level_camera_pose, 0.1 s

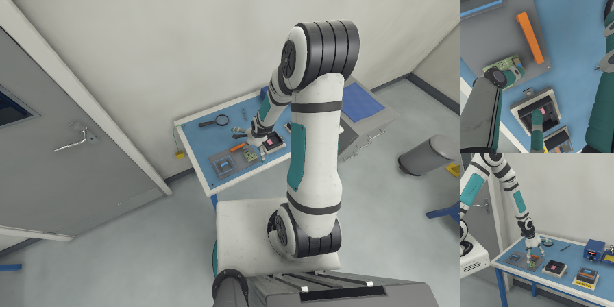R 115 808 529, -4 95 31, 73 -18 66, 116, tips 0 -43 152, 111 -36 130, 68 94 130, -23 32 151, -111 -36 130. Camera 902, 0 87 49, 100 0 0
R529702382496595531573482566116t500500500i500500500m500500500r500500500l500500500

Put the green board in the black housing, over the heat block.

R528702382496595530573482566105t500506497i499500500m501500499r509488496l499500500
